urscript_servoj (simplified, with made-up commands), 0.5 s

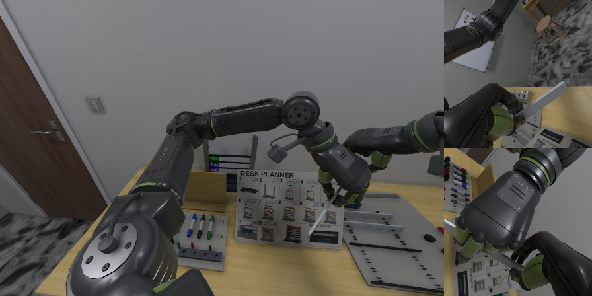R joints 94 4 -62 70 86 -75 -31, 529 124 422, 31 5 -95, -2 100 5, 13, tips 15 33 124, 24 60 126, 6 61 125, -10 41 62, -22 40 55. L joints 98 53 -74 114 106 -67 -32, 439 122 386, 33 0 -94, -2 100 -1, 0, tips 15 -41 124, 23 -55 125, 7 -54 126, -10 -42 56, -22 -42 51. Torso joints 464. Base. Head 53 31. Camera 78 74 675, 51 68 -52, 80 -60 0
right: servoj([1.6392, 0.0641, -1.0798, 1.2262, 1.5061, -1.3037, -0.5354])
right: rq_move(221)
right: set_thumb([0.015, 0.033, 0.124])
right: set_index([0.024, 0.060, 0.126])
right: set_middle([0.006, 0.061, 0.125])
right: set_ring([-0.010, 0.041, 0.062])
right: set_little([-0.022, 0.040, 0.055])
left: servoj([1.7190, 0.9306, -1.2919, 1.9812, 1.8469, -1.1734, -0.5635])
left: rq_move(255)
left: set_thumb([0.015, -0.041, 0.124])
left: set_index([0.023, -0.055, 0.125])
left: set_middle([0.007, -0.054, 0.126])
left: set_ring([-0.010, -0.042, 0.056])
left: set_little([-0.022, -0.042, 0.051])
set_torso([0.464])
set_base([0.000, 0.000, 0.0000])
set_head([0.9245, 0.5487])

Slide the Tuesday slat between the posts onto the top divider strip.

right: servoj([1.6724, 0.0486, -1.0602, 1.1701, 1.5258, -1.3302, -0.5645])
right: rq_move(225)
right: set_thumb([0.015, 0.034, 0.125])
right: set_middle([0.006, 0.060, 0.125])
right: set_ring([-0.010, 0.041, 0.065])
right: set_little([-0.022, 0.040, 0.059])
left: set_thumb([0.024, -0.091, 0.087])
left: set_index([0.018, -0.028, 0.110])
left: set_middle([0.004, -0.028, 0.108])
left: set_little([-0.021, -0.041, 0.052])
set_base([0.000, 0.000, 0.0002])
